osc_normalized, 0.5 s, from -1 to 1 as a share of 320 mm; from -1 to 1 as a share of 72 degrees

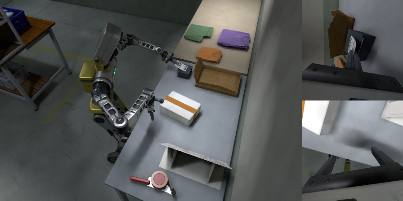R 382 -203 187, 7 1 -100, 17 -98 0, 110. L 585 414 114, 81 -30 -50, -47 17 -87, 0. Base. Camera 473 -1087 1411, -6 63 -77, 100 5 -4

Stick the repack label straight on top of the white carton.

[0.000, 0.000, 0.000, 0.000, 0.000, 0.000, -1.00, -0.040, -0.151, 0.239, 0.005, 0.010, -0.026, 1.00, 0.000, 0.000, 0.000]
